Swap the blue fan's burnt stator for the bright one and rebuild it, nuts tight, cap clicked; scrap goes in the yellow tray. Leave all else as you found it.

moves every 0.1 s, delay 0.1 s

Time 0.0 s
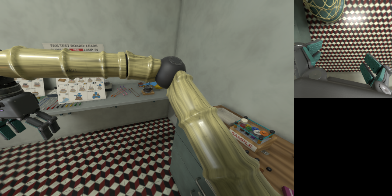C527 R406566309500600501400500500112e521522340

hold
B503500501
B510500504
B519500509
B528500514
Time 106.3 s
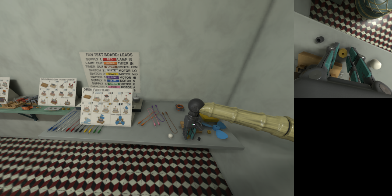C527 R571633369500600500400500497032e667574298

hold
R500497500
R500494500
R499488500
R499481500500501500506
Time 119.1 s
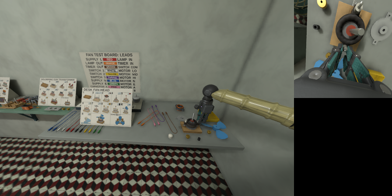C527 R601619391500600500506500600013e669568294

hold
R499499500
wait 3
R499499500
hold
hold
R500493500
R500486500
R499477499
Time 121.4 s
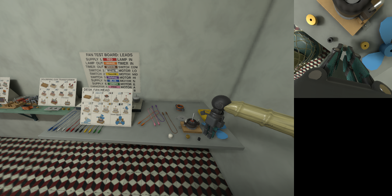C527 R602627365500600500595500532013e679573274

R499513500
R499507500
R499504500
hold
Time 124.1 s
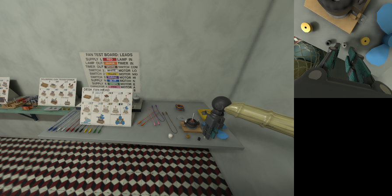C527 R601624365499600501599500513026e679572273

R483456513499531499500
R477459519499535499500e485480531
R473463523500535500500e482480534
R470468526500535500500e480479535
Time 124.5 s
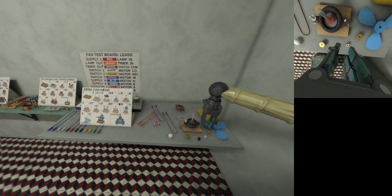C527 R593605372500600501592500462026e673562285

R467472528500535500500
R464481531500535500500
R463489531501535500500
R467504529501535500500
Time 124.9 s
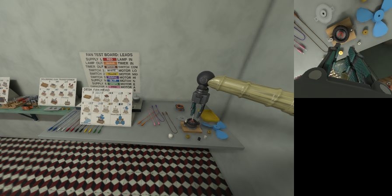C527 R578596385500600501561500421026e662553301

R472518524501535500500e479497528
R481528516501536500500e487504519
R490530509501534501500e494506510
R497525503501528501500e500508503
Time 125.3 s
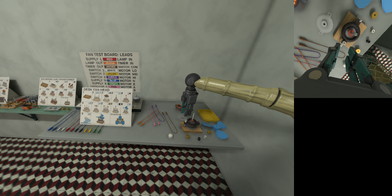C527 R569604392501600501519500402026e655552309

R499517501501520500500
R500510500500511500500
R500505500
hold
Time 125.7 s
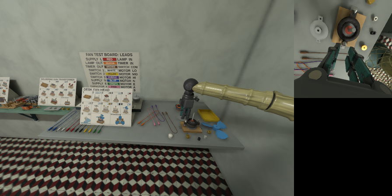C527 R569611393500600501494501400026e655554310

hold
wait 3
R500500499
hold
hold
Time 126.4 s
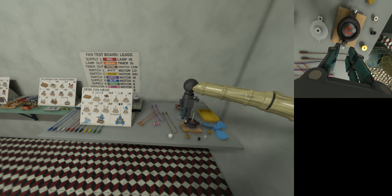C527 R569611393500600501494501400026e655554310

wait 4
R500504500
R500510500
R500515500
R500517500
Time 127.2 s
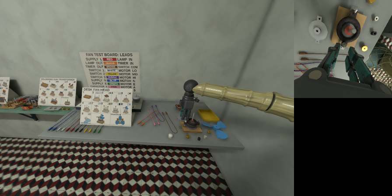C527 R569614393500600501494501400026e655555310

R500514500
R499509499
R499504499
hold
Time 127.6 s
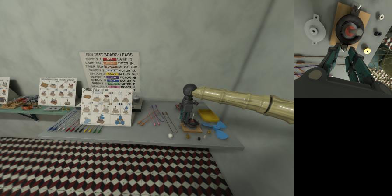C527 R569619393500600501494501400026e656557311

hold
R499500500500500500483
hold
hold
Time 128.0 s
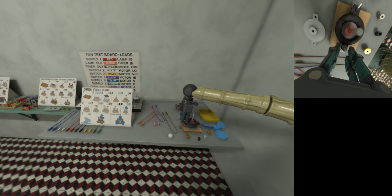C527 R569619393500600501494501400016e656557311

hold
hold
R500500500500500500495
hold
hold
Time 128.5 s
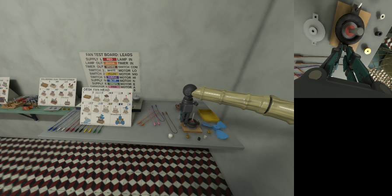C527 R569619393500600501494501400013e656557311

hold
R499493500
R499486500
R499476499
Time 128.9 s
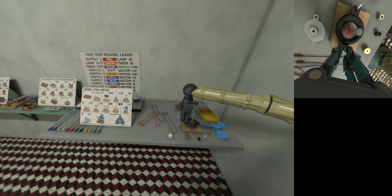C527 R569617393500600501494501400013e655556310

R499471498
R497475494e500492497
R493484489e502498497
R489499480
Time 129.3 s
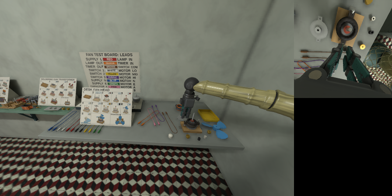C527 R568607391500600501494501400013e656553309

R485514472500499500500
R482525468
R482532468
R483536471
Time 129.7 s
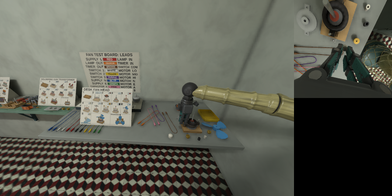C527 R561616378500600501495501400013e658555307

R485536474
R490533480e502514502
R494527488e502514502
R497520495
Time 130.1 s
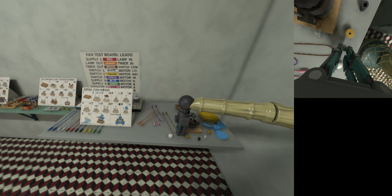C527 R557631369500600501495501400013e659560308

R498513498500499500500
R499507499
R500504500
hold
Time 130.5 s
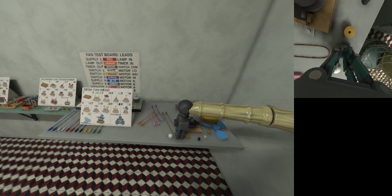C527 R556634369500600501496501400013e658561309

hold
R499501500500500500513
hold
hold
hold
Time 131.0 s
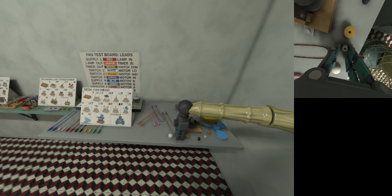C527 R556635369500600501496501400026e658562309

R500498500
R500489500
R500479500
R501467501
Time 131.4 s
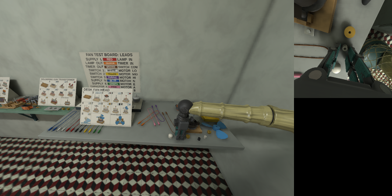C527 R556633369500600501496501400026e658561308

R503459503e501487494
R508454506e501486493
R513452511500501500540e502486492
R519453516500501500540
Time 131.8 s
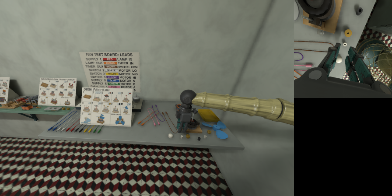C527 R559614371500600501495501400026e659553305

R524458519499500500540
R529463524500500500540
R533470527500500499527
R535479529e502500497
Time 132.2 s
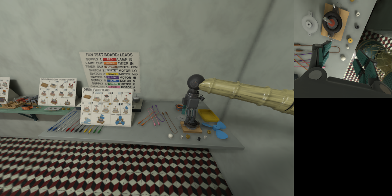C527 R570597380499600501495501400084e660549301

R535490529500501499500
R528506523
R519519515
R509529508
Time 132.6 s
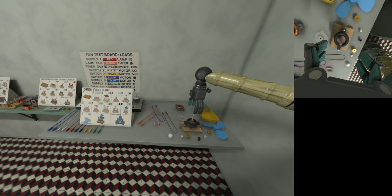C527 R583595391500600500494500400092e661552301

R502531503
R499532500
R499532499
R500528500e503514501
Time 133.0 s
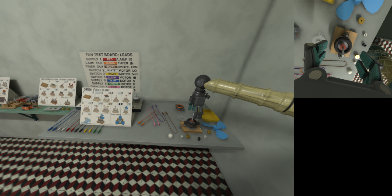C527 R585606392500600500494500400092e662555301

R500523500e503511500
R500515500e502505499
R499507499e501504500
R499503500e501504500
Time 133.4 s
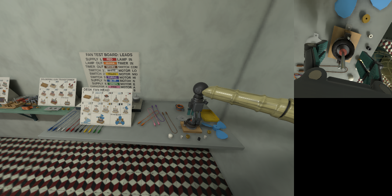C527 R585617392500600501494501400092e663559302

hold
hold
hold
hold
hold
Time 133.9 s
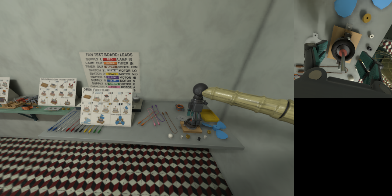C527 R585617392500600501494501400092e663560302

R500503499
R500507498
R499512499
R499514500
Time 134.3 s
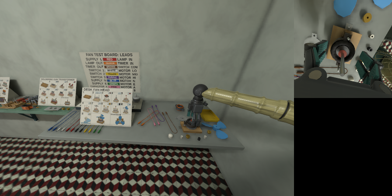C527 R585620392500600501494501400092e663561302

R499512500
R500507500
R500503499
hold
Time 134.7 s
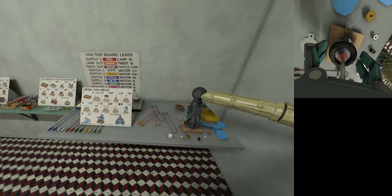C527 R585624392500600501494501400092e663562302

R499499500
R499499500500500500460
R499499500500500500460
R499500500500500500460
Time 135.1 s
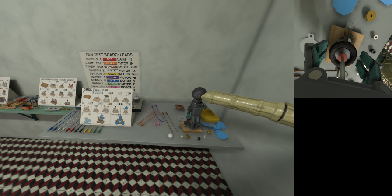C527 R585624392500600501494501400079e663562302

R499500500500500500460
R499500500500500500490
R499500500500500500490
R499500500500500500490
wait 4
R499495500
R499488500
R500479499
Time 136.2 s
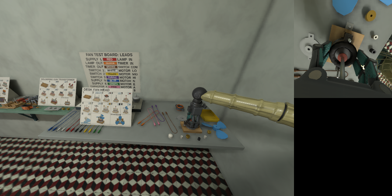C527 R585623392500600501494501400074e663561302

R500473499
R499470499
R499470500
R499471499
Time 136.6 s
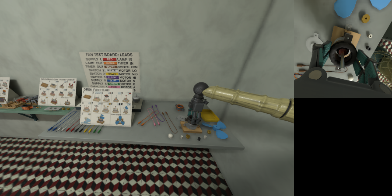C527 R585613392500600501494501400073e663557301

R499471499
R499472499e498493500
R499472500e498493500
R499472500e498492500
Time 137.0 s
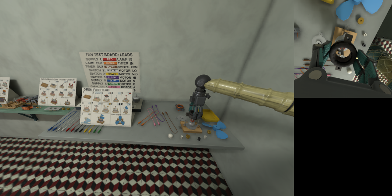C527 R585601392500600501494501400073e662553301

R500472501
R507478505500502500500
R515485510500504500500
R527495518500507500500
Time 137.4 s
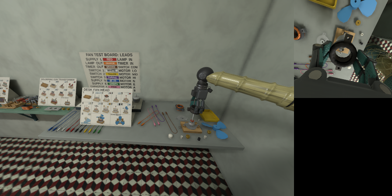C527 R587592393500600501492501400073e661551301

R535503524500508500500
R539509528500509500500
R540512529501510499500
R540515528501510499500e500510504
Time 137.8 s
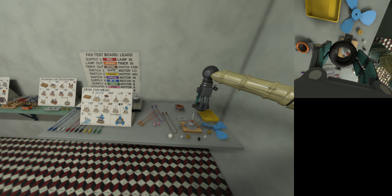C527 R600594402499600500482500402073e661552301

R539517527501509500500
R540519527501509500500
R539520527501510499500
R537522526501510499500
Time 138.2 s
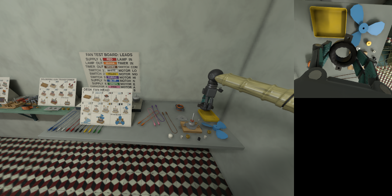C527 R620603416499600500466500406073e660556304

R535524525501510499500
R530525521500510499500
R523523517500509499500
R515519511501509499500
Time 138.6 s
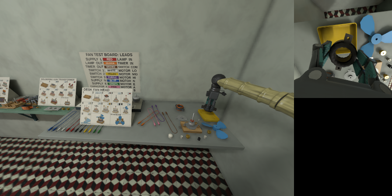C527 R634614426499600500453499412073e657560310

R508514506501510499500
R503509502501508500500
R500504501501505500500
R499500500
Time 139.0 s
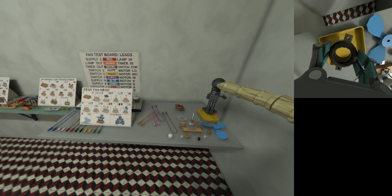C527 R638620429500600501443500418073e657562310

R499497499500501500500
R499497499
hold
hold
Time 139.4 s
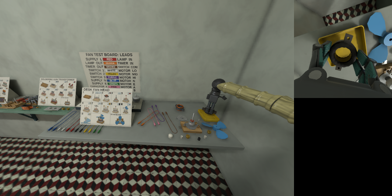C527 R638621429499600501441500419073e657562310

hold
R498496499
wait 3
R499496499
hold
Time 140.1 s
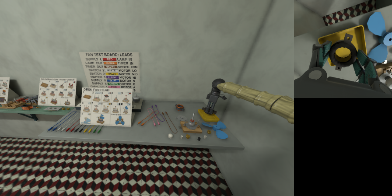C527 R637621429499600501441500419073e657562310

R498498498e501504501
R497502498500501499500
R498512499
R499519499500500500500
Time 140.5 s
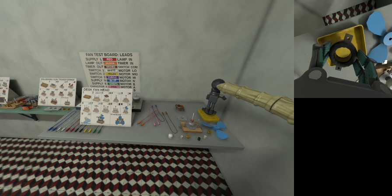C527 R637623429500600501440501420073e657563310

R499518499
R499512499
R499506499
R499502499
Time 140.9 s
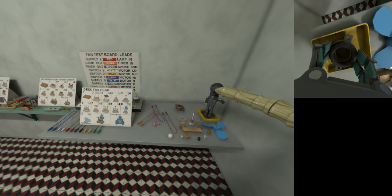C527 R637630428500600501440500420073e658566310

hold
R500499500
hold
hold
R499498500
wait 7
R499497500500500500510
R499499500
hold
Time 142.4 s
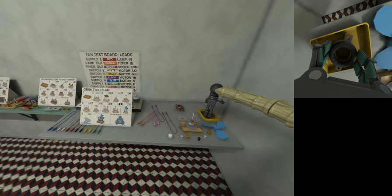C527 R637630429500600501440501420073e657566311

R499499499
hold
hold
hold
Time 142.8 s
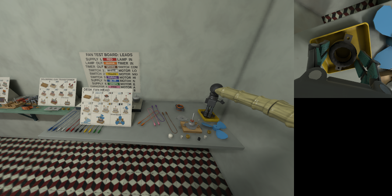C527 R637630429500600501440501420084e658566311

R500496499
R500492499
R499484499
R499475500500500500508
R495472502500493500500
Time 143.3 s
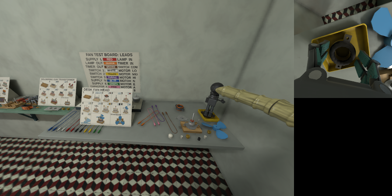C527 R637626428500600501440501420084e657563310

R488476505500483500500
R479483511500470500500
R470487516500457499500
R463491519500451499500
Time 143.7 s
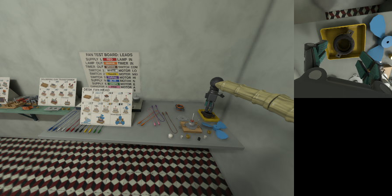C527 R631617432499600501470501405092e653560315

R460493521500449499500e477501525
R460496521500449500500
R460499521500449500500
R459500521500449500500
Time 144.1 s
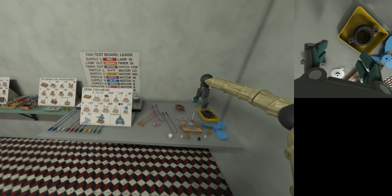C527 R617614440500600501535501406092e645560323

R459501521500448499500
R459503521501448500500
R460505521501449500500
R464507520501449500500
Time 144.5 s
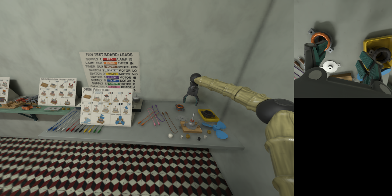C527 R597615450500600500594500467092e629561336

R467510518500449500500
R474513513500456500500e480511514
R482514509501466500500e489512508
R491513504501479500500
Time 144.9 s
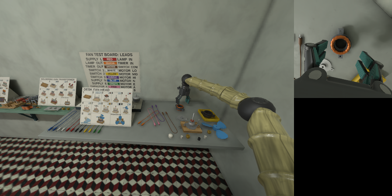C527 R585620457500600500594500534092e620566343

R497510501
R499506500
R499502500500500500500
hold
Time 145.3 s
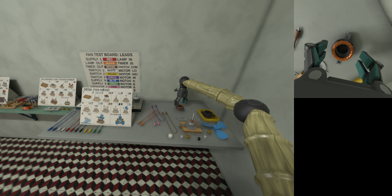C527 R583624458500600501589500546092e620567343

hold
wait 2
R500500499
R500501500
hold
